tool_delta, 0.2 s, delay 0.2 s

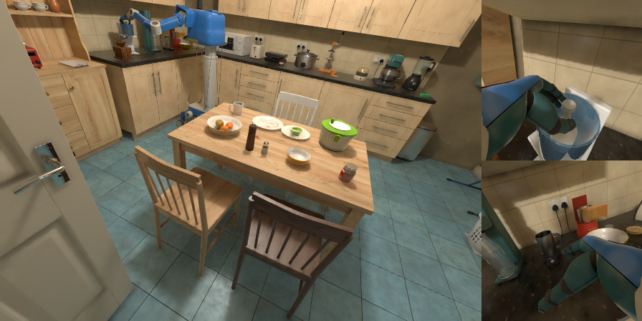R -711 354 3137, -71 56 -43, -52 0 86, 96, tips 15 -12 123, 21 106 124, 4 106 125. L -1229 220 2644, -28 64 72, 95 9 29, 39, tips 16 -20 124, 21 -73 125, 4 -74 126. Base. Camera 525, 7 58 81, 99 -12 0

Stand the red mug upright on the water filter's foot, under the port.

R500500500 L496543451500500500515t500509500i500491501m501492500 B500500500
